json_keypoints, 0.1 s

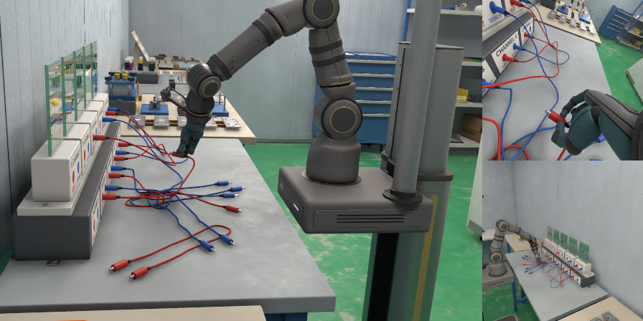R 440 -34 86, 40 16 -90, -39 -86 -33, 1, tips 14 30 90, 16 49 92, 5 38 53. Base. Camera 502 1276 439, -16 -95 -26, -99 15 5
{"arm": {"points": [392.1, -53.3, 194.5, 444.3, -25.0, 89.7, 436.2, -43.1, 82.9], "thumb": [13.8, 29.9, 89.8], "index": [16.5, 49.1, 91.8], "middle": [5.4, 37.8, 52.7]}, "base": [0.0, 0.0, 0.000]}

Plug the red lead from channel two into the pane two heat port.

{"arm": {"points": [395.3, -41.5, 197.7, 453.1, -45.9, 92.1, 439.6, -59.8, 87.2], "thumb": [15.6, 44.8, 80.8], "index": [18.1, 33.3, 80.8], "middle": [5.4, 37.6, 53.4]}}
